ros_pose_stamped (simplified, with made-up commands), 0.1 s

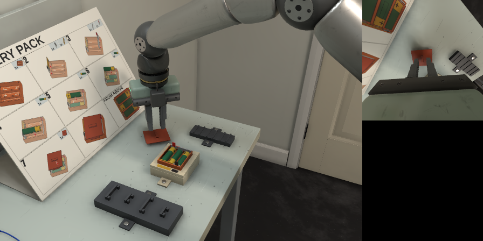R 673 -94 842, 0 0 -100, -75 -66 0, 20. Camera 272 576 1387, 37 -74 -57, -90 -44 0
pose: {position: {x: 0.6725, y: -0.0937, z: 0.8415}, orientation: {x: -0.912, y: 0.411, z: 0.003, w: 0.001}}
gripper: {position: 0.0199}

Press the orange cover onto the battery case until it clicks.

pose: {position: {x: 0.6721, y: -0.0937, z: 0.8416}, orientation: {x: -0.911, y: 0.413, z: 0.002, w: 0.000}}
